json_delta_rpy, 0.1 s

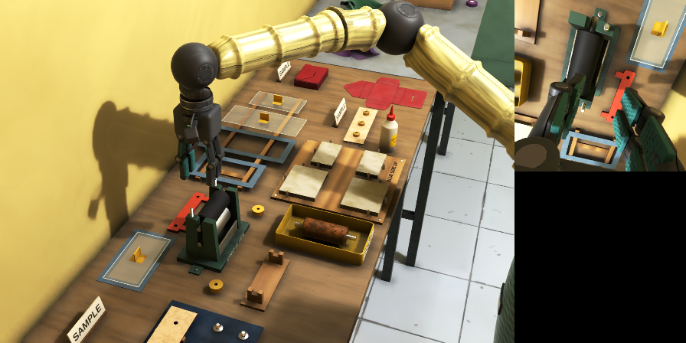R 816 -26 168, 0 1 -100, 100 0 0, 46. Camera 311 946 931, 30 -76 -58, -93 -37 0

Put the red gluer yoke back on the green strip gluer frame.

{"arm": {"position": {"x": 16.0, "y": -10.8, "z": -7.5}}}
